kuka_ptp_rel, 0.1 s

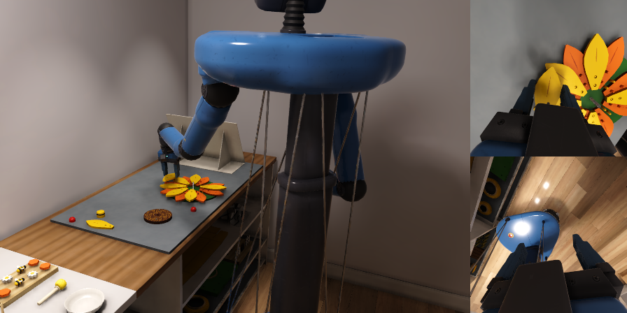R joints 0 -32 128 0 -96 0, 240 -215 768, 0 0 -100, 0 -100 0, 94. L joints 3 37 57 7 -88 -44, 675 220 821, 12 -12 -99, -66 -75 1, 51. Torso joints 657. Base. Camera -1100 683 1527, 87 -39 -32, -40 -92 4

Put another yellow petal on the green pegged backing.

L: PTP_REL {A1 -2.23, A2 -1.09, A3 1.84, A4 1.00, A5 -0.64, A6 -1.93}
L: GRIP(41.1)
